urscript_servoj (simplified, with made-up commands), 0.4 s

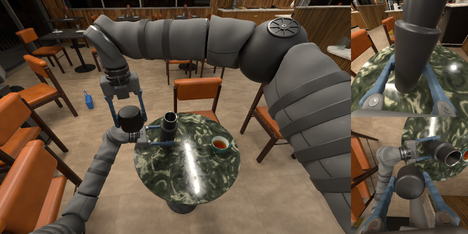R joints 113 -11 -98 71 -98 104 -156, 455 184 342, 0 0 -100, 39 -92 0, 75. L joints 15 17 -9 96 -123 79 -97, 573 72 129, 36 -88 -31, -93 -30 -23, 75. Camera 103 5 683, 74 5 -67, 7 -100 0
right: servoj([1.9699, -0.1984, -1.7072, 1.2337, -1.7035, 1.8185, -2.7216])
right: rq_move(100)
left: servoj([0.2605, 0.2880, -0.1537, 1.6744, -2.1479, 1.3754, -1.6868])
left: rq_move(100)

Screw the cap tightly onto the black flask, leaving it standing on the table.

right: servoj([1.9375, -0.1634, -1.7518, 1.1755, -1.7104, 1.8076, -2.7808])
right: rq_move(121)
left: servoj([0.1131, 0.3937, -0.0211, 1.7125, -1.9764, 1.5114, -1.6907])
left: rq_move(120)
